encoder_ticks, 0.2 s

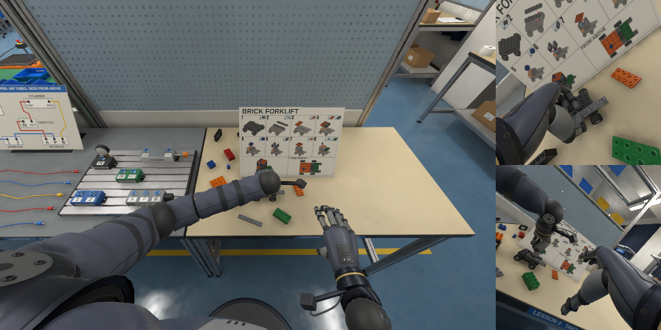R joints -29 27 -25 135 -37 -29 48, 389 -121 965, 62 17 -77, 74 20 64, 96, tips 15 -12 123, 21 106 124, 4 106 125, -13 107 122, -28 104 102. L joints 36 15 -61 85 4 -78 71, 563 49 849, 0 -2 -100, -98 -21 0, 1, tips 18 -34 106, 18 -57 108, 6 -43 74, -10 -40 66, -21 -39 60. Torso joints 801. Base. Head 15 50. Camera 125 20 1508, 63 17 -76, 26 -97 0
1718,2358,1768,3580,1624,1722,2593,96,15,-12,123,21,106,124,4,106,125,-13,107,122,-28,104,102,2461,2218,1357,3018,2097,1165,2851,1,18,-34,106,18,-57,108,6,-43,74,-10,-40,66,-21,-39,60,801,0,0,2048,2216,2612

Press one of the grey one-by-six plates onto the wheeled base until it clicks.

1719,2358,1767,3580,1624,1722,2593,96,15,-12,123,21,106,124,4,106,125,-13,107,122,-28,104,102,2463,2215,1353,3016,2090,1152,2850,0,17,-36,107,19,-52,108,6,-44,73,-10,-40,65,-21,-39,60,801,0,0,2048,2216,2612
